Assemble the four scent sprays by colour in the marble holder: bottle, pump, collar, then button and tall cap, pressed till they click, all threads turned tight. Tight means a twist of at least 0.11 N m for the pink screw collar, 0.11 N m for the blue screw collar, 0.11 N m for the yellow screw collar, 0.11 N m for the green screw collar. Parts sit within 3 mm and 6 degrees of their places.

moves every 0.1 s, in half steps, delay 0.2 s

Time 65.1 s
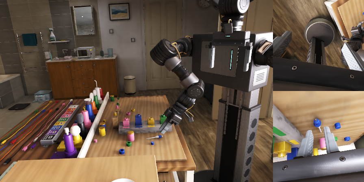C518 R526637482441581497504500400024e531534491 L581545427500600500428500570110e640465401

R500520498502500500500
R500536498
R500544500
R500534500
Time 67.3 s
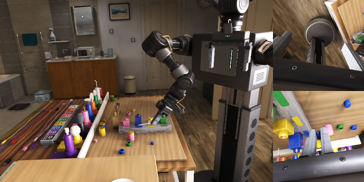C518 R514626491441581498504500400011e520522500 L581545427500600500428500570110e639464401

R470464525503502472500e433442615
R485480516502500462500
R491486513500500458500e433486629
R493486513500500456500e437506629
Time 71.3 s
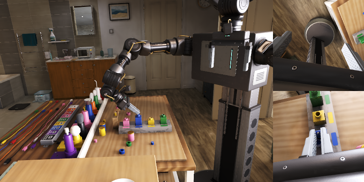C518 R498620510574567503504500400011e492534542 L581545427500600500428500570110e639464401

hold
hold
R500502500
hold
hold
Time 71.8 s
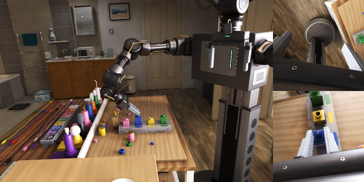C518 R498621510574567503504500400024e491534543 L581545427500600500428500570110e639464401

R500488500500498502500
R498466500500498504500
R488456505499494512503
R473464513498490522500
R458482518497484532500
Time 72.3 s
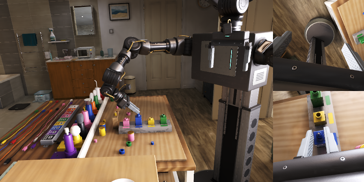C518 R497617510573569504505500400024e491532543 L581545427500600500428500570110e639464401

R450496521496482537500e498466524
R446502522496482539500e497476528
R446506522494482539500e494482539
R444504520492482539500e494482543
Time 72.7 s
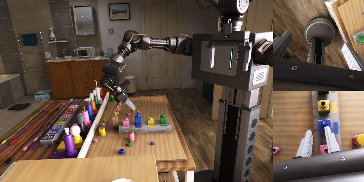C518 R490614514557582508515500401027e491523547 L581545427500600500428500570110e639464401

R446504522492482537500e494484545
R446504520490482537500e495488547
R445506518490480537500e495490553
R444506518488480537500e494500559
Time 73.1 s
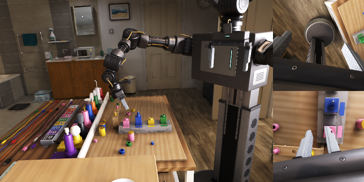C518 R481615517536593509525500403027e490520555 L581545427500600500428500570110e639464401

R445506518486482536500e494506563
R449512517487484531500e496508557
R455518515490488525500e496516543
R467518511494492517500e495522531
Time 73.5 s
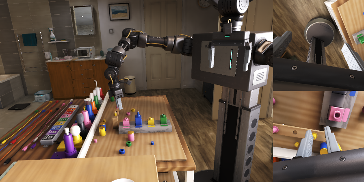C518 R469616521510599504538500408027e489519565 L581545427500600500428500570110e639464401

hold
hold
hold
hold
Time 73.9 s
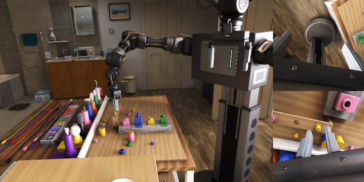C518 R463619523500600500543500409027e488523572 L581545427500600500428500570110e639464401

hold
R500500500
R496510500
R494528501
R494542501498500500500
